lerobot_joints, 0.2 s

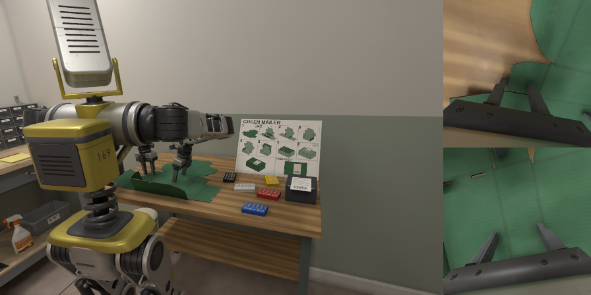R joints 76 19 -103 74 90 -53 -28, 498 -20 17, 5 31 -95, 99 -16 0, 80. L joints 70 27 -89 65 80 -74 29, 531 168 14, -1 -5 -100, -17 -98 5, 44. Torso joints 458. Base. Camera -550 -502 519, 93 22 -30, 22 -98 -5
{"right_j1.pos": 75.8, "right_j2.pos": 19.3, "right_j3.pos": -102.7, "right_j4.pos": 73.8, "right_j5.pos": 90.4, "right_j6.pos": -53.1, "right_j7.pos": -27.8, "right_grip.pos": 73, "left_j1.pos": 70.1, "left_j2.pos": 27.1, "left_j3.pos": -89.0, "left_j4.pos": 65.0, "left_j5.pos": 80.0, "left_j6.pos": -74.0, "left_j7.pos": 28.7, "left_grip.pos": 40, "t1.pos": 457.6, "forward.pos": 0.0, "left.pos": 0.0, "turn_left.pos": 0.0}

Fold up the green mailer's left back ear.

{"right_j1.pos": 74.8, "right_j2.pos": 18.8, "right_j3.pos": -103.3, "right_j4.pos": 73.0, "right_j5.pos": 89.8, "right_j6.pos": -52.4, "right_j7.pos": -28.1, "right_grip.pos": 73, "left_j1.pos": 69.9, "left_j2.pos": 26.2, "left_j3.pos": -88.9, "left_j4.pos": 64.7, "left_j5.pos": 80.2, "left_j6.pos": -73.9, "left_j7.pos": 28.6, "left_grip.pos": 41, "t1.pos": 456.7, "forward.pos": 0.0, "left.pos": 0.0, "turn_left.pos": 0.0}
